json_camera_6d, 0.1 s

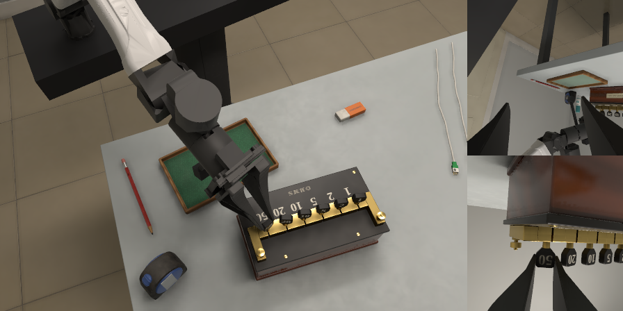R 45 97 566, 64 76 -8, 75 -60 28, 19. L 58 -396 796, -41 89 21, 90 43 -4, 75. Camera 648, -5 -50 -87
{"right": {"position": [0.045, 0.097, 0.566], "rotation": [-0.166, 0.244, 0.956, 0.750, -0.598, 0.283], "gripper": 0.019}, "left": {"position": [0.058, -0.396, 0.796], "rotation": [0.130, -0.172, 0.976, 0.901, 0.431, -0.044], "gripper": 0.075}}

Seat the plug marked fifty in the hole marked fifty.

{"right": {"position": [0.046, 0.096, 0.567], "rotation": [-0.124, 0.221, 0.967, 0.840, -0.495, 0.221], "gripper": 0.009}, "left": {"position": [0.058, -0.396, 0.796], "rotation": [0.131, -0.172, 0.976, 0.901, 0.431, -0.045], "gripper": 0.075}}
